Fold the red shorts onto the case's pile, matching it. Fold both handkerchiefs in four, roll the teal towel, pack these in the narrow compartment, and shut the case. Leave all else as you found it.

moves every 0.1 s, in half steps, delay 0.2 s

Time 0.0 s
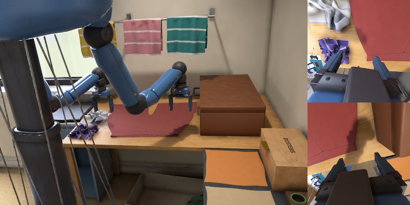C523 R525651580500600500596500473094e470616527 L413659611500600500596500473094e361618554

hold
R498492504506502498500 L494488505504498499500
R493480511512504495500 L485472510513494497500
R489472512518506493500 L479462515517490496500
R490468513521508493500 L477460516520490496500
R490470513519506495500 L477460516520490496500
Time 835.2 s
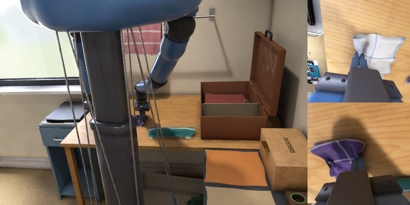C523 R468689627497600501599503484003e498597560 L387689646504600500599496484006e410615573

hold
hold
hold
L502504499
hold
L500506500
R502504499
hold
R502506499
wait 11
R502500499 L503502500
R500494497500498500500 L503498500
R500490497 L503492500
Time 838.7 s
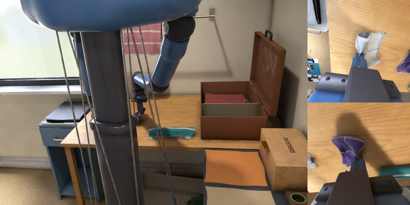C523 R465672627497600501599504485003e499601555 L391673646504600499599496485003e412616570

L500500500502500499500
hold
L500500500500500500500
hold
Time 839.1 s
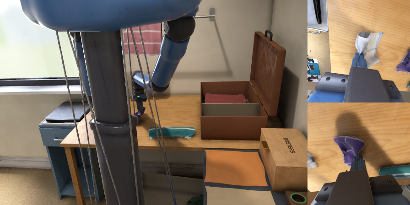C523 R465672627497600500599503485003e499601555 L391673646505600500599495485003e412616570

L500498500
R500492500e500490500 L500490500e500492500
R500476500e500476500 L502476499e500476500
R500460500e500462500 L500462497e500464500
R500450497e500460500 L500450497e500458500
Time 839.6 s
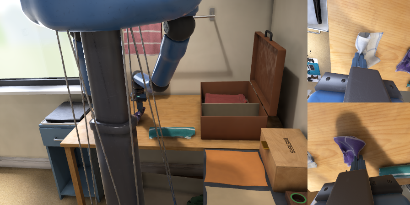C523 R465671628497600500599503485003e499599555 L391671646505600499599495485003e412614570

R500448497e502460499 L499448498e498458501
R502454499e500460500 L500454500e498458501
R500458500e500458500 L500458500e500458500
R500460500e500458500 L500458500e500458500
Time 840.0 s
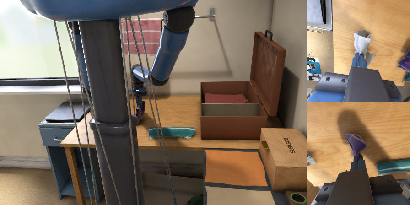C523 R465660627496600501599504485003e499590555 L391660646505600499599495485003e412605570

R500460500e498458501 L500460500e500458500
R500462500e500458503 L500464500e500458500
R500472500e500458503 L500472500e500460500
Re500476503 Le500476500
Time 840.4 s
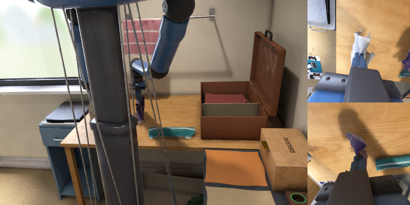C523 R465651628497600500599503485003e499580555 L391651646505600499599495485003e412595570

R500498500
R500498500
hold
hold
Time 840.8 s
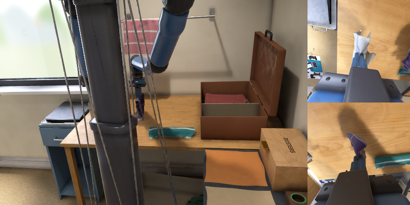C523 R465649627497600500599503485003e499577555 L391649646505600499599495485003e412592570

hold
hold
hold
L500498500
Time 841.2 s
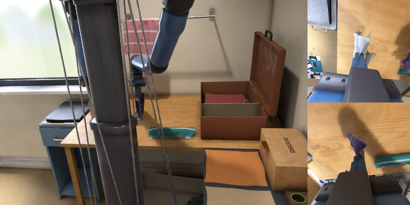C523 R465649627497600500599503485003e499577555 L391649646505600499599495485003e412592570

hold
hold
hold
hold
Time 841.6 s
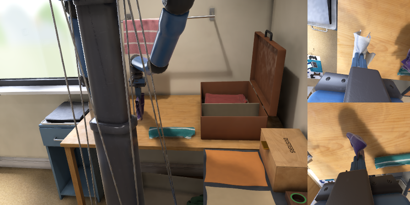C523 R465649628497600500599503485003e499577555 L391649646505600499599495485003e412592570

hold
hold
hold
hold
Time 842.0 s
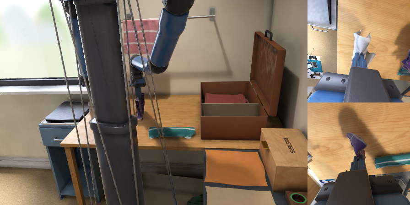C523 R465649627497600500599503485003e499577555 L391649646505600499599495485003e412592570

hold
R527488495
R556476490499500498500
R568472488 L502498499
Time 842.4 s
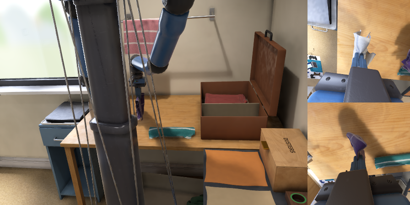C523 R467648627497600501599503485003e500579554 L391649646505600499599495485003e412592570

R566472489500500497500
R566474489
R565474490499500496500
R562474490
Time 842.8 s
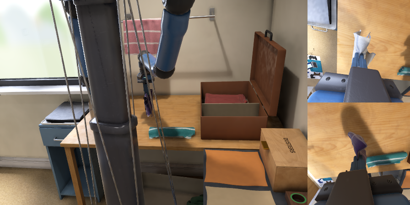C523 R482641625498600501599502485003e507584548 L391649646505600499599495485003e412592570

R562472493498500494500
R563472495498500494500
R561472496499500493500
R561474496498500491500
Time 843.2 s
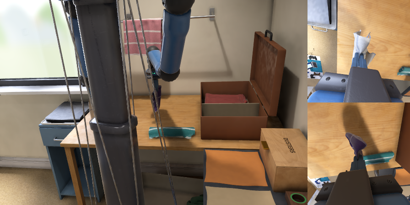C523 R496635624501600500599499485003e512586546 L391649646505600499599495485003e412592570

R560474497498500491500
R558472498498500491500
R557472500498500491500
R560472500500500490500
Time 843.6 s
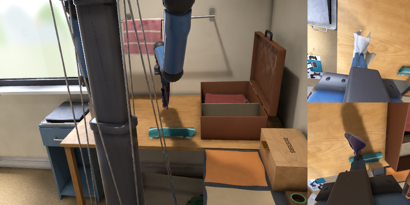C523 R509630623507600498599493485003e516586546 L391649646505600499599495485003e412592570

R558474498498500488500
R559476496497500490500
R559478496500500490500
R562480493498500488500
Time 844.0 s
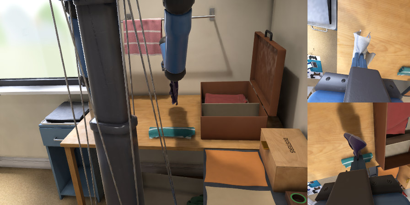C523 R522624623515599497598485485003e519586547 L391649646505600499599495485003e412592570

R562482490498500488500
R559484490498500488500
R559488487498500488500
R561488486498500488500
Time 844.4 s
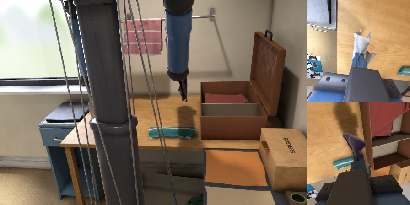C523 R536620621523597496596477485003e522586547 L391649646505600499599495485003e412592570

R560490484498500488500
R558490483498500488500
R557490478498500488500
R556494474497500487500
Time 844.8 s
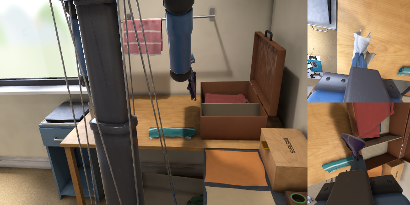C523 R549618618530595495594469486003e525587545 L391649646505600499599495485003e412592570

R553496469497500487500
R552498465498502488500
R552500462498500488500
R551500461498500488500
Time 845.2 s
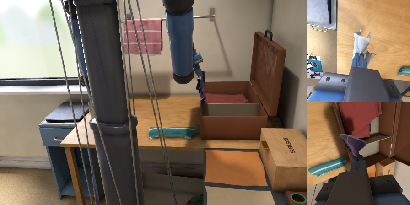C523 R561617612539592494591461486003e527589541 L391649646505600499599495485003e412592570

R549500459498500488500
R545500457498500488500
R541502456497500490500
R536502452498500491500
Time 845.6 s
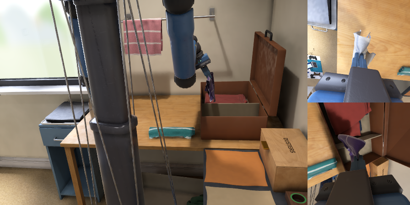C523 R572617603546588493587453486003e529592533 L391649646505600499599495485003e412592570

R532504450499500493500
R528506449499500493500
R523506447
R522504445499500496500
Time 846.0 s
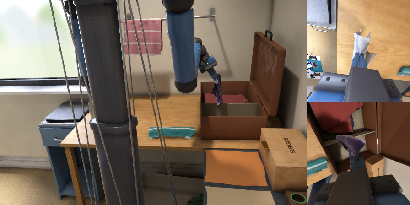C523 R579618592551586492585448487003e528595524 L391649646505600499599495485003e412592570

R520504449498500494500
R512502467
R504500489
hold
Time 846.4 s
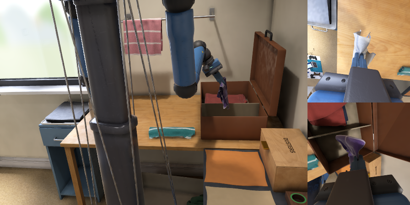C523 R583619582553584491583446487003e527596516 L391649646505600499599495485003e412592570

hold
hold
hold
hold
